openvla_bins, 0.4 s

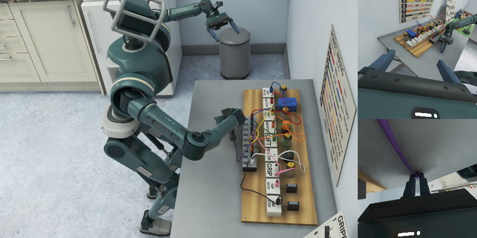R 200 2 1861, -19 3 98, -93 31 -19, 12. L 240 -416 1999, 47 80 -37, -88 39 -29, 110. Base. Camera 1293, -11 -73 -67

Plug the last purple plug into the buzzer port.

128 120 121 123 130 124 0 128 128 128 128 128 128 255 128 128 128
